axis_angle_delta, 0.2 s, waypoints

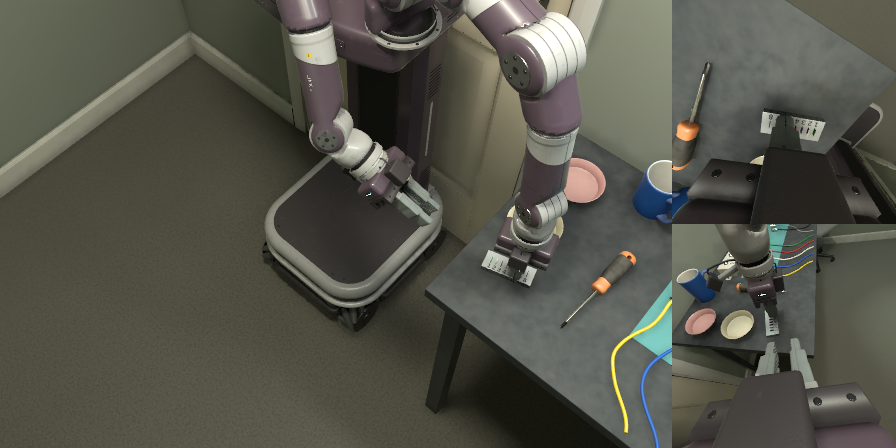R 218 388 153, -20 79 -57, 97 25 0, 20. L 144 551 39, 0 1 -100, 27 -96 -1, 0. Camera 783 758 1224, -35 -38 -86, -68 73 -4

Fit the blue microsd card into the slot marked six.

right position: 0.0 0.0 0.0
left position: 0.0 0.0 -0.3; rotation: 0.96 -0.27 -0.03 0.1; gripper: 0.3
